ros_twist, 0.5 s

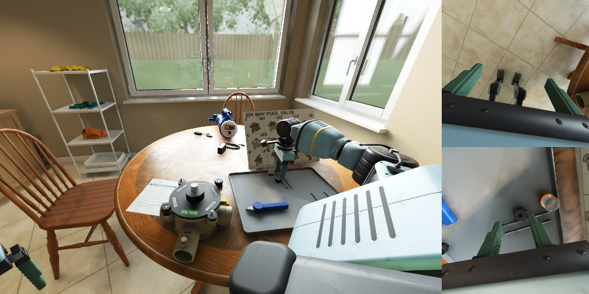R 319 -741 828, 0 0 -100, 57 -82 0, 46. L 538 30 928, 0 0 -100, 0 -100 0, 110. Base. Head -56 27. Camera 187 -76 1270, 50 -74 -45, -83 -56 0

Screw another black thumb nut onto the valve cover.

right_twist: {linear: {x: 0.005, y: -0.018, z: -0.057}, angular: {x: -0.01, y: -0.01, z: 0.18}}
right_gripper: {position: 0.046}
left_twist: {linear: {x: 0.000, y: 0.000, z: 0.000}, angular: {x: 0.00, y: 0.00, z: 0.00}}
left_gripper: {position: 0.110}
cmd_vel: {linear: {x: 0.000, y: 0.000}, angular: {z: 0.000}}
head: {pan: 0.00, tilt: 0.00}
